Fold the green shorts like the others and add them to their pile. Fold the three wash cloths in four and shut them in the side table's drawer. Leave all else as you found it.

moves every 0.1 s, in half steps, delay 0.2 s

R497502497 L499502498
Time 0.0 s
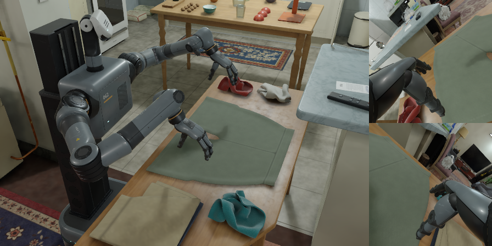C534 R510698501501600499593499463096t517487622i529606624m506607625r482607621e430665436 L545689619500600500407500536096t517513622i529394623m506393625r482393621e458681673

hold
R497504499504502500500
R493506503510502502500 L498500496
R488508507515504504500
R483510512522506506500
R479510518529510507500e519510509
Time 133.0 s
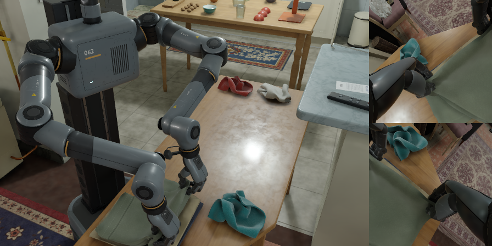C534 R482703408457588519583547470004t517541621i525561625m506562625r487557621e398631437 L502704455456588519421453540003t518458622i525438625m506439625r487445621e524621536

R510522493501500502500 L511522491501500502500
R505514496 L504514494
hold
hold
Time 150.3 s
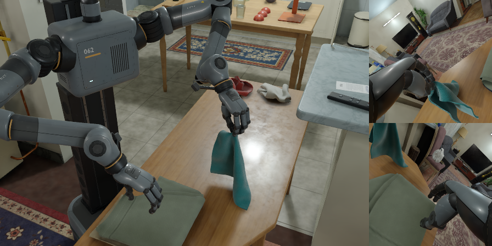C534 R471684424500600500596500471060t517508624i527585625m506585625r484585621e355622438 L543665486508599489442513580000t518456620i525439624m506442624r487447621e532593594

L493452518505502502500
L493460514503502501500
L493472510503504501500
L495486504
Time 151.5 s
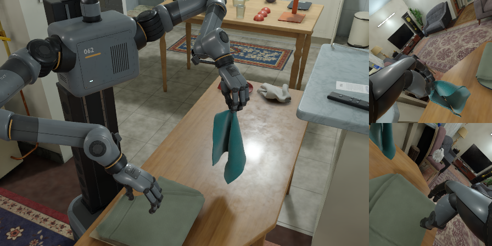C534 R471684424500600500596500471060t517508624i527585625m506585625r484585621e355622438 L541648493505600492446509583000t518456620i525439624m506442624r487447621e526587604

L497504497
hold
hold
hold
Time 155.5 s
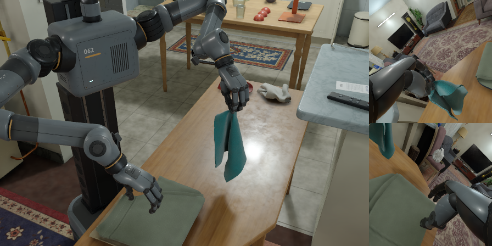C534 R471684424500600500596500471060t517508624i527585625m506585625r484585621e355622438 L541649493505600492445509583000t518456620i525439624m506442624r487447621e527587603

hold
hold
hold
hold
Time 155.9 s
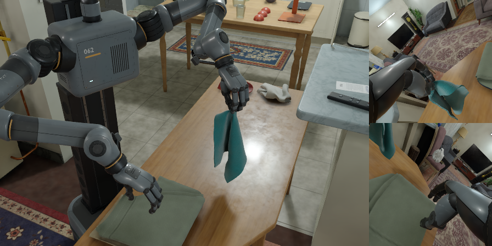C534 R471684424500600500596500471060t517508624i527585625m506585625r484585621e355622438 L541649493505600492445509583000t518456620i525439624m506442624r487447621e527587603

hold
hold
hold
B500500503
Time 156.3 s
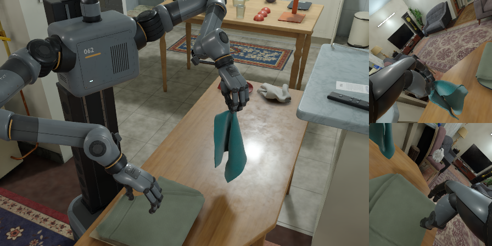C534 R471684424500600500596500471060t517508624i527585625m506585625r484585621e355622438 L541649493505600492445509583000t518456620i525439624m506442624r487447621e527587603

B500500512
B500500526
R500502500 L500502500 B500500540
B500500550
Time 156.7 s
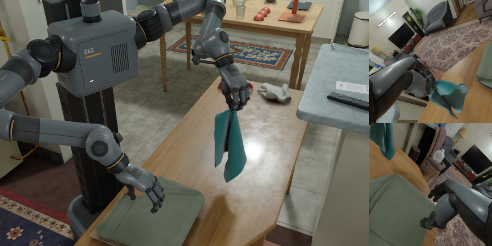C534 R473684425500600500596500473060t517508624i527585625m506585625r484585621e356622437 L542649496505600493444509582000t518456620i525440624m506442624r487447621e526587605

R503502501 B500500559
L497502499 B500500567
L497502499500498500500i499518493 B500500572
R497502499 B500500576
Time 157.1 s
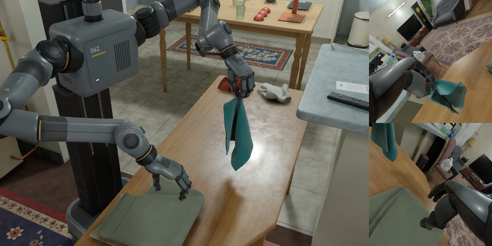C534 R494684438500600500599500488060t517508624i527585625m506585625r484585621e374622431 L551649518506600493432509573000t517456620i525440624m506442624r487447621e518587621

B500500578
Lt504477489m500511496 B500500577
Lt504477488 B500500575
Lt504476488 B500500570
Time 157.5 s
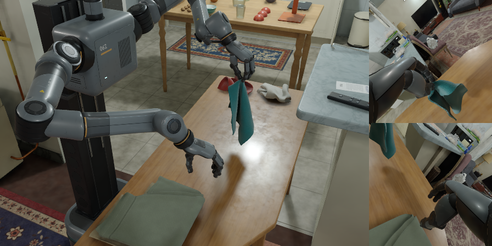C534 R521684464500600500599500514060t517508624i527585625m506585625r484585621e410622427 L556649556508600495415509552000t517456621i525440624m506442625r487447621e496587650

Li498518493m500511495r500501500 B500500564
B500500555
B500500545
L499502494t505475487i498518492m500512494 B500500533
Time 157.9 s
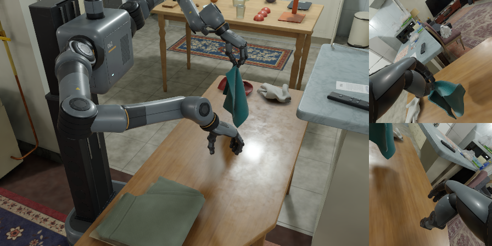C534 R536684485500600500595500531060t517508624i527585625m506585625r484585621e431622429 L554649582508600496407509536000t516456621i525441624m506442625r487447621e481587662

R499504494 B500500521
L500502491 B500500509
R499504492
hold
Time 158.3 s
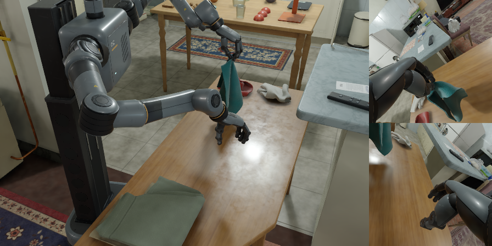C534 R542684497500600500592500539060t517508624i527585625m506585625r484585621e445622432 L551649595509600497404509528000t516456621i525441624m506442625r487447621e469587670

R498502496
hold
hold
L500504496
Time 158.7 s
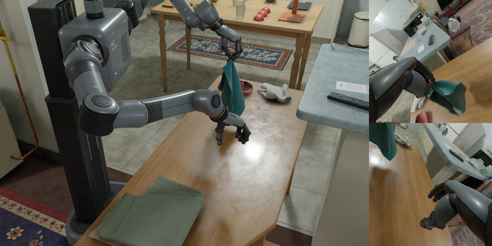C534 R542684496500600500592500539060t517508624i527585625m506585625r484585621e444622432 L551649595509600497404509528000t516456621i525441624m506442625r487447621e469587670

hold
hold
hold
R498500496 L498500496
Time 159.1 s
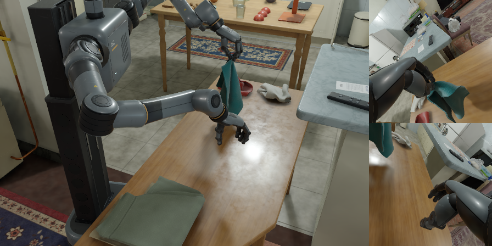C534 R542684496500600500592500539060t517508624i527585625m506585625r484585621e444622432 L551649595509600497404509528000t516456621i525441624m506442625r487447621e469587669

hold
Le474512516
Le474522520
L501504497500500500500
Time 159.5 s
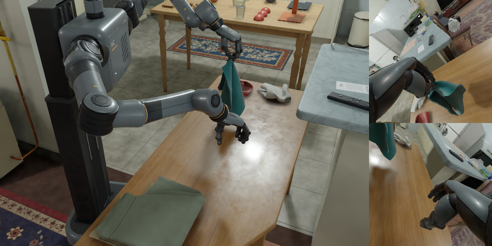C534 R541683496500600500592500539060t517508624i527585625m506585625r484585621e444622432 L551649595509600497404509528000t516456621i525441624m506442625r487447621e469587670

Le475518518
hold
Le474516516
Le474518516
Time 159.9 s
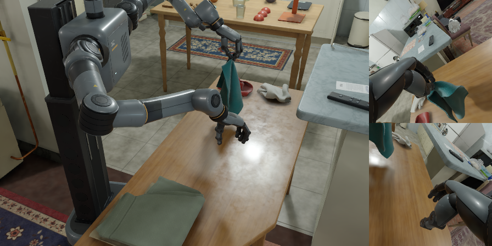C534 R541683496500600500592500539060t517508624i527585625m506585625r484585621e444622432 L551649595509600497404509528000t516456621i525441624m506442625r487447621e469593671

Le476520515
Le476520515
L499504494e474516516
Le474516516
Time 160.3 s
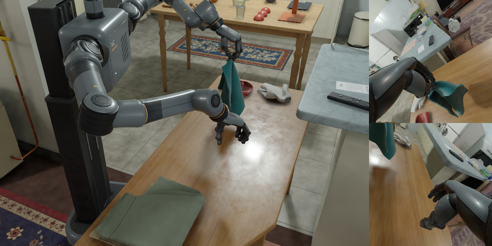C534 R541683496500600500592500539060t517508624i527585625m506585625r484585621e444622432 L551649595509600497404509528000t516456621i525441624m506442625r487447621e470598672

Le474518516
Le474520516
Le477526512
L503504492e480534513
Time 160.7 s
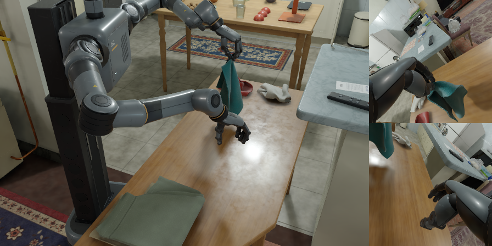C534 R541683496500600500592500539060t517508624i527585625m506585625r484585621e444622432 L551649595509600497404509528000t516456621i525441624m506442625r487447621e471608673

L503504492500500500500e480546509
Le479552507
L501502497e477562503
Le478572499
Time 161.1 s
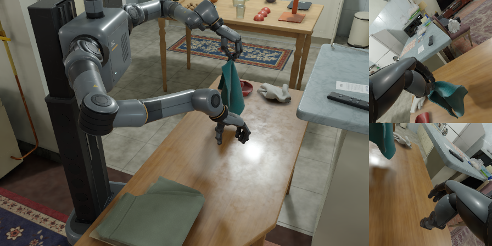C534 R542683496500600500592500539060t517508624i527585625m506585625r484585621e444622432 L551649594509600497405509528000t516456621i525441624m506442625r487447621e472618672

R501502497 Le482578488
L502502495e481584482
Le482586473
R496504495 L492502492502502499500e478574475
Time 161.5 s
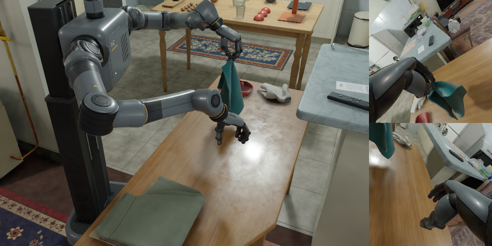C534 R542683496500600500592500539060t517508624i527585625m506585625r484585621e444622432 L551649595509600497404509528000t516456621i525441624m506442625r487447621e474638666

R493504494 L479502487503506501500e473548492
R490502491 L467502479502512504500
R486502489 L456504475502516504500
R484502488 L450504470503518503500
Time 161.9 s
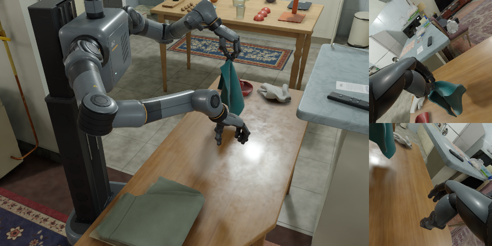C534 R541684496500600500592500539060t517508624i527585625m506585625r484585621e444622432 L548649594508600497405509531000t516456621i525441624m506442625r487447621e474647661

R481502486 L445506465502520505500
R480504485 L446510462503522507500
R480504485 L453510462503522507500
R480504485 L458510459502522505500e475540487
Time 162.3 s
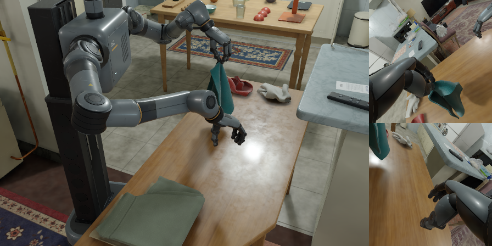C534 R537684493500600500592500539060t517508624i527585625m506585625r484585621e439619430 L536650587505600498411505546000t516456621i525441624m506442625r487447621e472648662

R481504486 L462512458502522505500e476596436
R480504485 L466518456503520507500e477604418
R480502485 L471524454506518508500m500511495e482560449
R482502484 L475532452508516508500e487514495
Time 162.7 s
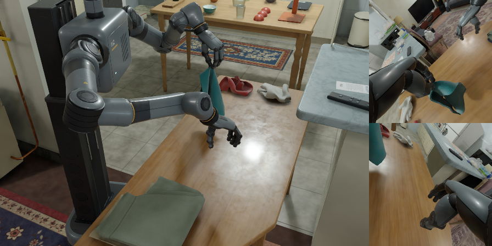C534 R533684491500600500592500539060t517508624i527585625m506585625r484585621e436618429 L528652581501600499419501558000t517457621i525441624m506443625r487448621e473657654

R481504486 L475540452508514509500e486500513
R479504487 L476546456508514509500r500501500e483504512
R481502486 L480550454506514508500
R480504485 L483550457506512508500
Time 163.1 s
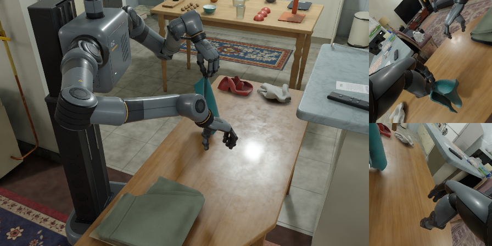C534 R528684488500600500592500539060t517508624i527585625m506585625r484585621e431614428 L521661571494600507427491568000t517457621i525441624m506443625r487448621e476662645

R480504485 L489548461508508508500
R481504486 L497546462508506508500
R481502486 L505548463505504507500
R480502485 L515548460505504507500
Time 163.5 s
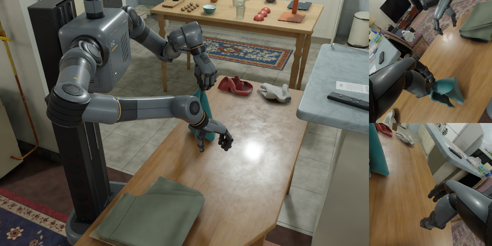C534 R525684486500600500592500539060t517508624i527585625m506585625r484585621e428612427 L519670564490599512432484572000t517457621i525441624m506443625r487448621e477664642

R482504484 L524548459507502506500
R480504485 L528550459507502506500
R481504486 L532550458505502507500m500511495
R480504485 L534548459504502505500
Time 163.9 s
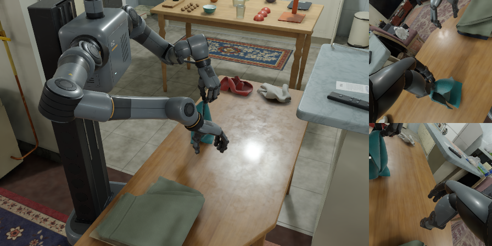C534 R521684484500600500592500539060t517508624i527585625m506585625r484585621e424608427 L523680556486597517435477572000t517457621i525441624m506443625r487448621e480664636

R481504486 L534546459504502505500
R480502485 L533546460507504506500
R480502485 L533546460507502506500i498518493
R480504485 L530546459506500504500
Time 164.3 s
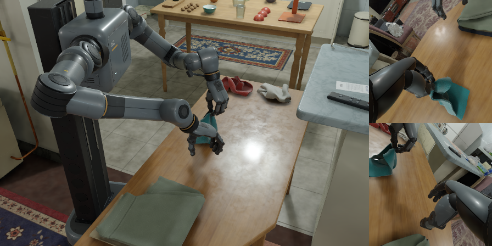C534 R517684481500600500592500539060t517508624i527585625m506585625r484585621e420605427 L530690548481596522437471573000t517457621i525441624m506443625r487448621e485664628

R480504485 L528546459506500504500
R481502486 L528544459507500506500i498519492
R480502485 L530544459507500506500t504473487
R480504485 L530542459507500506500
